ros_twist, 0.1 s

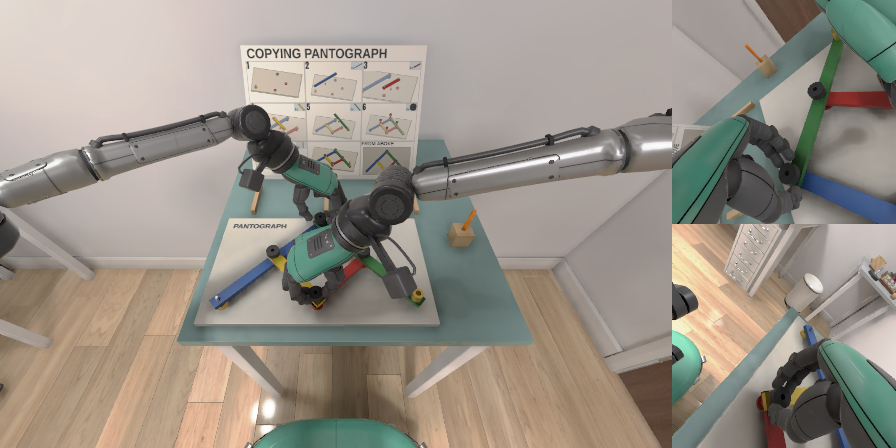R 357 33 57, 0 -1 -100, -16 99 -1, 15, tips 15 32 123, 24 62 125, 6 63 125, -10 40 61, -21 40 55. L 526 34 58, 0 1 -100, -2 100 1, 29, tips 15 -25 124, 24 -69 125, 6 -69 125, -10 -41 61, -22 -39 56. Base. Head 0 40. Camera 155 0 473, 64 0 -77, 0 -100 0

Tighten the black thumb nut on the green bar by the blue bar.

right_twist: {linear: {x: 0.000, y: -0.006, z: 0.000}, angular: {x: -0.01, y: 0.00, z: -1.01}}
right_gripper: {position: 0.001}
right_thumb: {thumb_x: -0.001, thumb_y: -0.021, thumb_z: 0.001}
right_index: {index_x: 0.011, index_y: 0.009, index_z: 0.000}
right_middle: {middle_x: -0.004, middle_y: 0.020, middle_z: 0.010}
right_ring: {ring_x: 0.000, ring_y: -0.001, ring_z: -0.009}
right_little: {little_x: 0.000, little_y: 0.000, little_z: 0.000}
left_twist: {linear: {x: -0.004, y: -0.001, z: -0.003}, angular: {x: -0.09, y: 0.03, z: 1.20}}
left_gripper: {position: 0.029}
left_thumb: {thumb_x: 0.000, thumb_y: 0.000, thumb_z: 0.000}
left_index: {index_x: 0.000, index_y: 0.000, index_z: 0.000}
left_middle: {middle_x: 0.000, middle_y: 0.000, middle_z: 0.000}
left_ring: {ring_x: 0.000, ring_y: 0.000, ring_z: 0.000}
left_little: {little_x: 0.000, little_y: 0.000, little_z: 0.000}
cmd_vel: {linear: {x: 0.000, y: 0.000}, angular: {z: 0.00}}
head: {pan: 0.00, tilt: 0.00}
